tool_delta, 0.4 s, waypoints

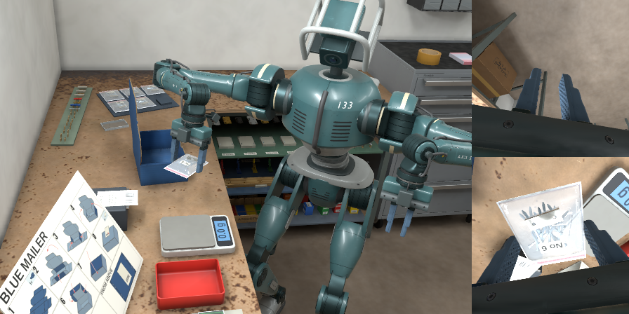R -96 751 1259, -11 98 -14, 84 1 -54, 81. L 440 741 983, -9 98 -18, 90 0 -43, 24. Base. Camera 913, 3 50 87, 100 -6 0

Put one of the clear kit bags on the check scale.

R500500500500500500496 L500500500500500500500 B505513543
